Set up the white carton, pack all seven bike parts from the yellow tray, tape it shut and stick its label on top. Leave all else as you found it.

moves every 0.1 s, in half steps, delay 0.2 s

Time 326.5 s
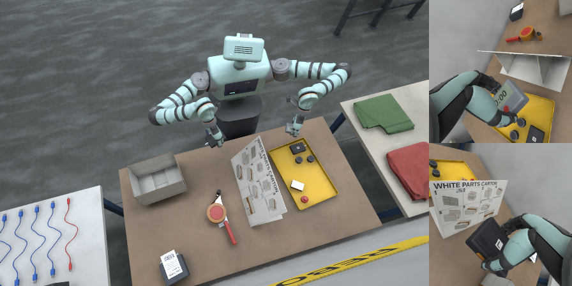C564 R486768384490598514552517417057t513504605i518573605m504573605e411758411 L584780402503598517520483596044t513490605i518434605m504433605e641746462

B496428490
B497430490
B497431490
B496433490
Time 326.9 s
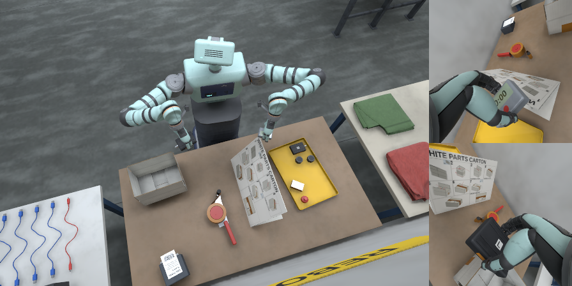C564 R450768381491598515550517415057t513504605i518573605m504573605e376758410 L549780396504598517523483596044t513490605i518434605m504433605e608746454

B496435491
B497437491
B498439492
B498443492
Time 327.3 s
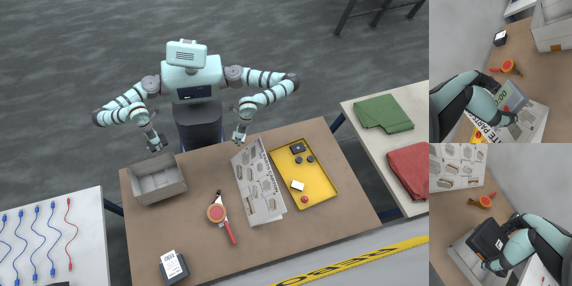C564 R417768379491598515547517414057t513504605i518573605m504573605e345758411 L516780391504598517526483595044t513490605i518434605m504433605e577746448

B497447493
B497451493
B498455494
B498459494
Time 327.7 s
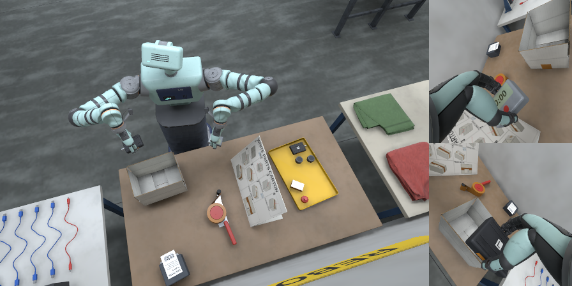C564 R389768378492598515545517413057t513504605i518573605m504573605e319758412 L489780388505598517528482594044t513490605i518434605m504433605e552746443

B498464495
B499469496
B499474496
B499480497
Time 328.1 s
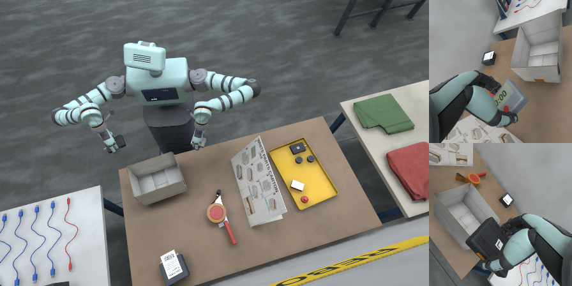C564 R370768378492599515544517412057t513504605i518573605m504573605e301758412 L469780386505598517530483594044t513490605i518434605m504433605e535746441

B499485498
B500490499
hold
hold
